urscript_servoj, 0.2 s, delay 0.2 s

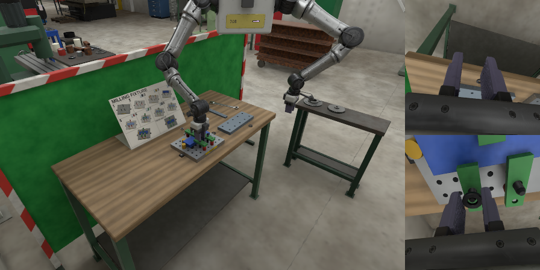R joints 27 35 -63 79 43 -67 -6, 430 -255 983, 0 0 -100, -73 68 0, 25. L joints 55 54 -123 115 34 -52 -39, 250 279 1040, 0 0 -100, 79 -62 0, 28. Torso joints 728. Base. Camera 1514 -259 1739, -82 1 -57, 2 100 -1
servoj([0.4659, 0.6175, -1.1029, 1.3774, 0.7585, -1.1686, -0.1054]) # right
rq_move(186) # right
servoj([0.9578, 0.9376, -2.1447, 2.0088, 0.5854, -0.9157, -0.6818]) # left
rq_move(179) # left
set_torso([0.728])
set_base([0.000, 0.000, 0.0000])

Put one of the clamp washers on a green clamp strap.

servoj([0.4623, 0.6016, -1.1057, 1.3409, 0.7544, -1.1463, -0.1172]) # right
rq_move(252) # right
